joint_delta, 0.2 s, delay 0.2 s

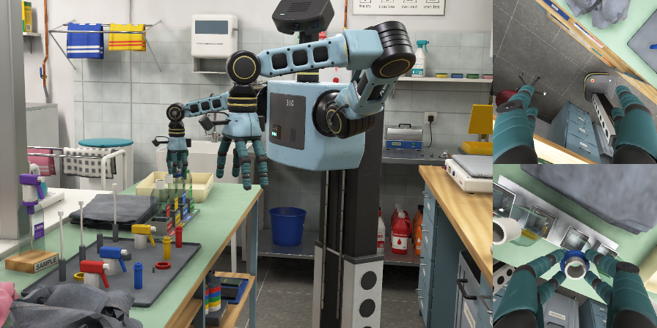R joints 84 121 -98 92 -88 76 -114, 194 -661 184, -1 -1 -100, -9 -100 1, 27, tips 19 -22 131, 19 22 131, -19 21 131, -19 -21 131. L joints -14 126 15 105 -56 80 -69, 429 367 362, 0 0 -100, 0 -100 0, 112, tips 19 66 131, 19 -66 131, -19 -66 131, -19 66 131. Torso joints 838. Base. Camera 979 1504 599, -44 -88 -16, -90 44 2

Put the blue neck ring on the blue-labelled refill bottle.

R481524591632500567629525t500487500i500512500m500513500r500487500 L500500500499500500500500
